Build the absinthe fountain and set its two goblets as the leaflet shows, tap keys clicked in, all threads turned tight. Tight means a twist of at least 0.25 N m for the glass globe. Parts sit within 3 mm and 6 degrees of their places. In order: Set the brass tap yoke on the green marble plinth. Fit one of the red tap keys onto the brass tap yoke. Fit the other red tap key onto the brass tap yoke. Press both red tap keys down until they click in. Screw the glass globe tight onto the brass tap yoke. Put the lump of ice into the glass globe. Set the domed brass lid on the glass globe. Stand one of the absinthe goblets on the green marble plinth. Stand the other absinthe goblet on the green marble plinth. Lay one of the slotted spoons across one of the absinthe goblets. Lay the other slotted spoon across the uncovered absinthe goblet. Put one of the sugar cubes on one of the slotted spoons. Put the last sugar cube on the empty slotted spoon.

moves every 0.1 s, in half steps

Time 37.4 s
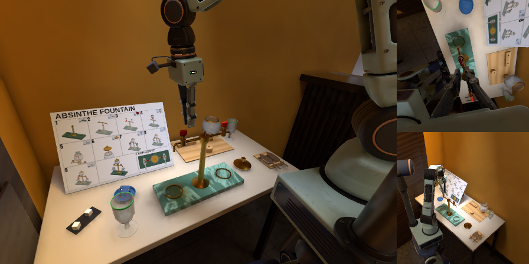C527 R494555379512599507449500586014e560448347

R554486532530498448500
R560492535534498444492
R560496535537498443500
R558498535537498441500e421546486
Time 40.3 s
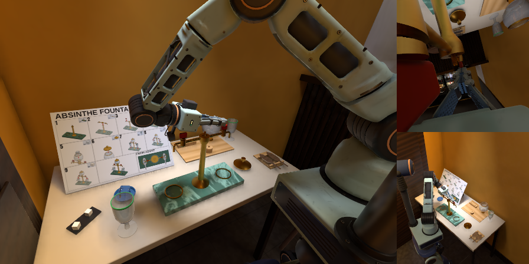C527 R522563395583527549450500586000e521479346

R498522498
R496522497
hold
R496522497501500494500
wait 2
R496518497
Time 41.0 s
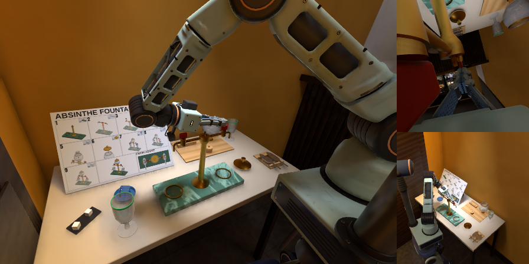C527 R522563395583527548450499587000e521479346

R496510497
R496496497
R498482500501500496508
R503468508498500502500
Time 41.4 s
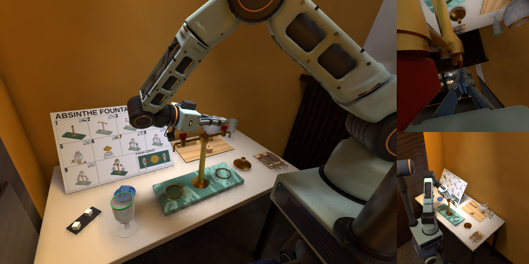C527 R521562395584525549450500586000e521479346

R507466523495498507520
R508480544491498517500
R509494564486502524532
R510510582481506532500
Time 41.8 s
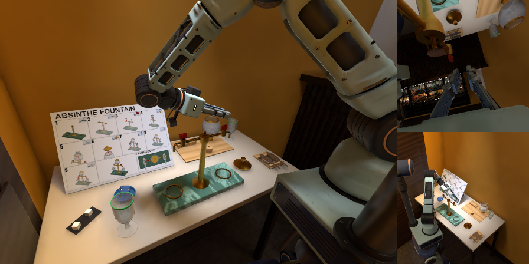C527 R523557404580538546450500586027e529471350

R509524592481512536537
R506532594482520538500
R503536591482524538533
R503538591484526540500
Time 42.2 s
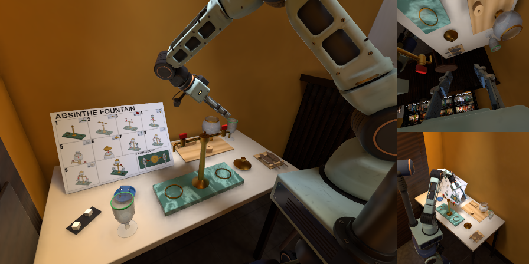C527 R524563424571564528462501593070e536469364

R503540591488528541534
R501540593492530541500
R499542593492530541517
R500544595494530542500
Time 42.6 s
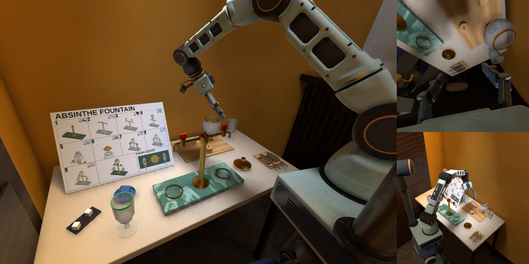C527 R524572444553585508484501599109e543475381

R500544595498530544500
R500544597502532545500
R498542599504532545500
R496544596504530541500
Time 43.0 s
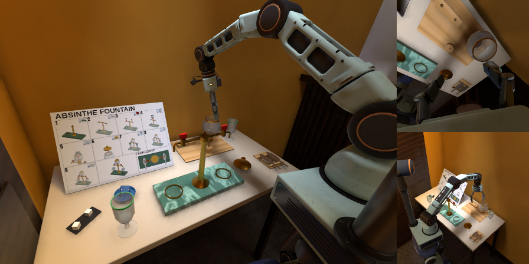C527 R524581465524597498508500600112e553485396

R495542592507528537500
R494540572506522529500
R494534552505516521500
R494526529504510513500
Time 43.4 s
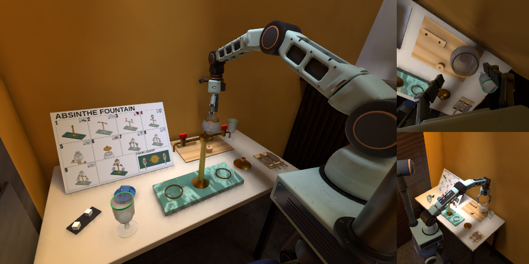C527 R524589481502600498526501597112e560495406

R496516512
hold
R500502500502500500500
hold
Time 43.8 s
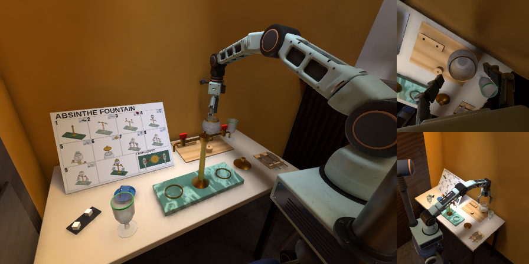C527 R523591483500600500527500596112e561496407

hold
hold
R498504500500500500497
R496506499500500500489
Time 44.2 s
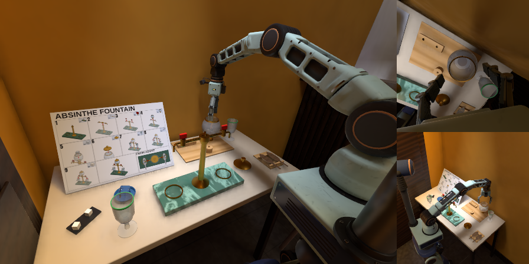C527 R523592483500600500528500596106e561496407

R496512501
R496514501500500500497
R498512502
R500508500
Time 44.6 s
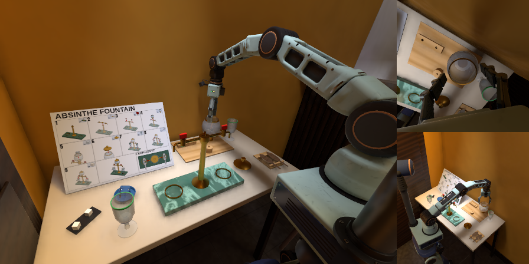C527 R522594483500600500528500596098e560498407

hold
R500502500
hold
R500500500500500500460
R500500500500500500460
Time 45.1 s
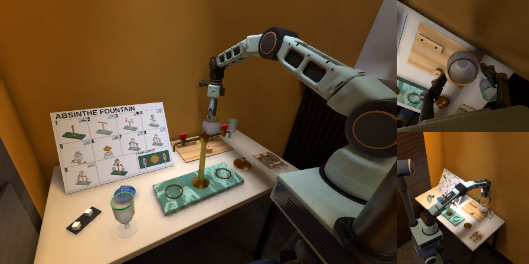C527 R522595483500600500528500596097e560498407

R500500500500500500460
R500500500500500500460
R500500500500500500460
R500500500500500500490
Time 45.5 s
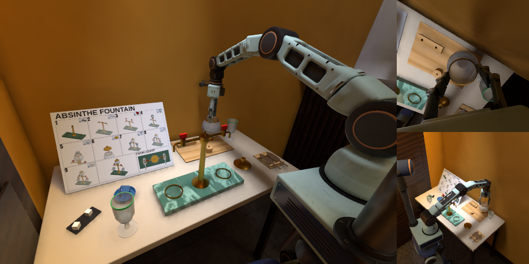C527 R522595483500600500528500596079e560498407

R500500500500500500490
R500500500500500500490
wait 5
R500492500
R500482498
R497464492500494500500
